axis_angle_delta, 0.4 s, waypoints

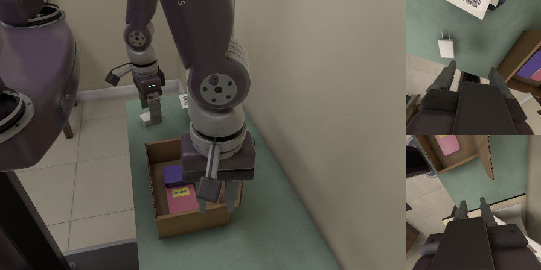R 357 -271 211, 0 0 -100, 99 -17 0, 32. L 282 154 96, 0 -2 -100, 23 -97 2, 79. Base. Camera 275 -558 596, 16 75 -64, 98 -22 -1

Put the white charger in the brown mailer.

right position: 0.0 0.1 0.0
left position: -1.4 7.2 -2.2; rotation: 0.17 0.05 0.98 5.7
base: 0.0 0.0 0.0
